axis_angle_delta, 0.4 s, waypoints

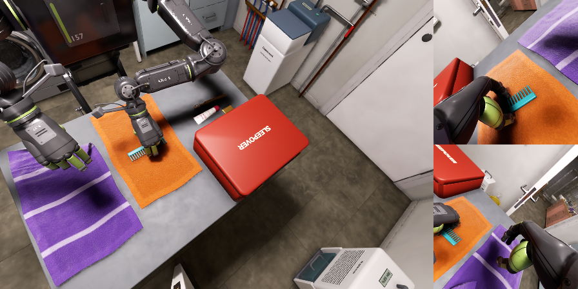R 420 -212 196, -1 1 -100, 98 19 0, 34, tips 15 22 124, 24 72 125, 6 71 125, -10 40 66, -21 39 60. L 411 -34 20, 0 0 -100, -100 5 0, 31, tips 15 -21 124, 23 -68 125, 7 -67 126, -10 -43 56, -22 -42 51. Base. Camera 754 -138 737, -26 39 -88, 62 77 16

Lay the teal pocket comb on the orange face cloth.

right position: 0.0 0.0 0.0; rotation: -0.96 -0.29 -0.04 0.1; gripper: 4.0; thumb: 0.0 -0.3 0.0; index: 0.0 0.3 0.0; middle: 0.0 0.3 0.0; little: 0.1 0.0 0.0
left position: 0.0 0.0 0.2; rotation: 0.16 0.16 0.97 0.5; gripper: 1.8; index: 0.0 -0.1 0.0; middle: 0.0 -0.1 0.0; ring: 0.0 0.0 0.0; little: 0.0 0.0 0.0
base: 0.0 0.0 0.0
